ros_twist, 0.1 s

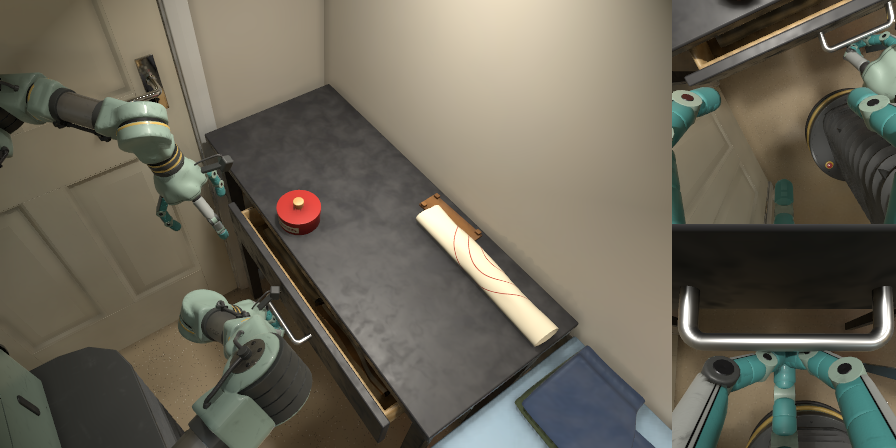R 496 101 732, 53 1 -85, -41 -87 -27, 0, tips 0 -6 147, 5 4 146, -6 4 147. L 463 279 962, 20 -11 -97, 12 -98 14, 109, tips 0 63 147, 54 -31 147, -54 -31 147. Base. Camera 336 -356 1732, 34 50 -80, 84 -55 2

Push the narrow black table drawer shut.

right_twist: {linear: {x: 0.048, y: 0.001, z: 0.003}, angular: {x: 0.00, y: -0.10, z: -0.03}}
right_gripper: {position: 0.002}
right_thumb: {thumb_x: 0.000, thumb_y: 0.000, thumb_z: 0.000}
right_index: {index_x: 0.000, index_y: 0.000, index_z: 0.000}
right_middle: {middle_x: 0.000, middle_y: 0.000, middle_z: 0.000}
left_twist: {linear: {x: 0.000, y: 0.000, z: 0.000}, angular: {x: 0.00, y: 0.00, z: 0.00}}
left_gripper: {position: 0.110}
left_thumb: {thumb_x: 0.000, thumb_y: 0.000, thumb_z: 0.000}
left_index: {index_x: 0.000, index_y: 0.000, index_z: 0.000}
left_middle: {middle_x: 0.000, middle_y: 0.000, middle_z: 0.000}
cmd_vel: {linear: {x: 0.000, y: 0.000}, angular: {z: 0.00}}
